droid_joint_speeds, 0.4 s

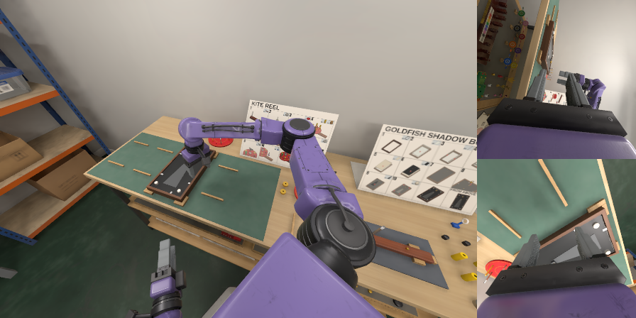R joints 93 51 86 94 -58 -104 74, 550 -241 116, 5 1 -100, -4 100 1, 70. L joints 59 37 63 136 -79 101 158, 369 -1 89, 90 -43 -8, 7 -3 100, 40. Torso joints 711. Base. Head -43 45. Camera 109 -56 628, 52 -48 -71, -68 -73 0

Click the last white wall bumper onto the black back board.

[0.14, 0.48, -0.01, 0.02, 0.23, -0.26, -0.34, 0.25, 0.01, 0.01, 0.01, 0.03, 0.02, 0.01, -0.02, 0.57, -0.011, 0.000, 0.000, 0.000, 0.00, 0.00]
